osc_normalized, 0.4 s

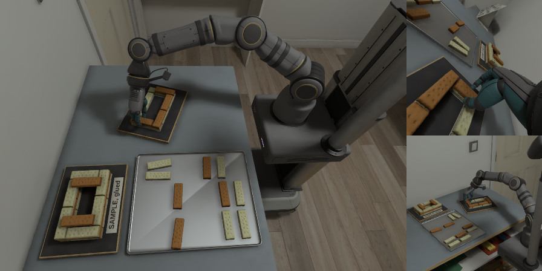R 610 73 43, 0 1 -100, 31 95 1, 12, tips 13 21 104, 13 56 105, 5 37 55. Base. Camera 472 525 631, -9 -54 -83, -100 7 6

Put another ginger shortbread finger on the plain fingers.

[-0.003, -0.001, -0.002, 0.000, 0.000, 0.000, 0.56, -0.001, -0.016, 0.001, -0.001, 0.024, 0.001, 0.000, 0.000, 0.017, 0.000, 0.000, 0.000]
